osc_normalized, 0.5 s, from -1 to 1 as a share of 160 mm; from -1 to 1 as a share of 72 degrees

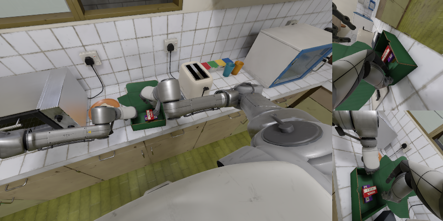R 538 -114 199, 22 -12 -97, 82 57 11, 16, tips 15 28 134, 17 73 136, 7 47 80, -11 44 71. L 600 -3 63, 50 -4 -87, 8 100 0, 0, tips 17 -38 134, 19 -57 135, 7 -49 67, -12 -47 60. Base. Head -23 53. Camera 124 -29 693, 55 -24 -80, -39 -92 0

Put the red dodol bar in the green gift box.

[0.199, 0.027, 0.185, 0.163, -0.165, -0.145, 0.69, 0.000, 0.000, 0.000, 0.000, 0.000, 0.000, 0.000, 0.000, 0.000, 0.000, 0.000, 0.000, 0.000, 0.000, 0.000, 0.000, 0.000, 0.008, 1.00, 0.000, 0.000, 0.000, 0.000, 0.000, 0.000, 0.000, 0.000, 0.000, 0.000, 0.000, 0.000, 0.000, 0.000, 0.000, 0.000, 0.000]
